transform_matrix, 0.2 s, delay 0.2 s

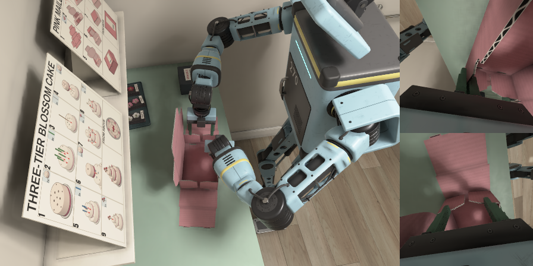R 416 -22 80, 2 10 -99, -99 13 -1, 78. L 349 31 46, -8 -55 -83, 99 -14 0, 3. Base. Camera 492 732 1184, -5 -56 -83, -99 10 0
right matrix: -0.130 -0.991 0.024 0.416 -0.986 0.132 0.102 -0.022 -0.104 -0.010 -0.995 0.080; gripper: 0.078
left matrix: 0.118 0.990 -0.076 0.349 0.822 -0.140 -0.552 0.031 -0.558 0.002 -0.830 0.046; gripper: 0.003
base: 0.000 0.000 0.000

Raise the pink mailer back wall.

right matrix: -0.133 -0.991 0.000 0.416 -0.987 0.132 0.097 -0.023 -0.096 0.013 -0.995 0.068; gripper: 0.080
left matrix: 0.107 0.991 -0.077 0.352 0.826 -0.132 -0.548 0.031 -0.553 -0.005 -0.833 0.041; gripper: 0.043
